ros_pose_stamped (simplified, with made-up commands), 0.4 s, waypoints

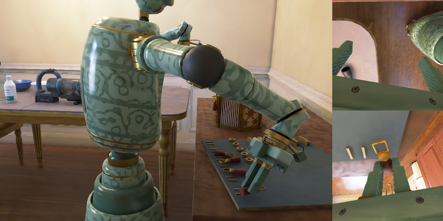R 308 -519 52, -51 -12 -85, 18 -98 3, 17. L 341 392 241, 1 0 -100, -50 -87 0, 110. Base. Camera -28 -1171 435, 17 95 -25, 99 -17 1
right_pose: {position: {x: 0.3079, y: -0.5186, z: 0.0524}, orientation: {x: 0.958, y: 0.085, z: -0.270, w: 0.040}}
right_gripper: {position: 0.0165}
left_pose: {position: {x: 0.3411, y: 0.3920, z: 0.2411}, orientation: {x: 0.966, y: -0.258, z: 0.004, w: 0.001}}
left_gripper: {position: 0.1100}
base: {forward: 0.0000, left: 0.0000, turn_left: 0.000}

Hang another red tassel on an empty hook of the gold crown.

right_pose: {position: {x: 0.3280, y: -0.4586, z: 0.0932}, orientation: {x: 0.918, y: 0.325, z: -0.226, w: -0.005}}
right_gripper: {position: 0.0106}
left_pose: {position: {x: 0.3413, y: 0.3924, z: 0.2409}, orientation: {x: 0.966, y: -0.258, z: 0.004, w: 0.001}}
base: {forward: 0.0000, left: 0.0002, turn_left: 0.000}
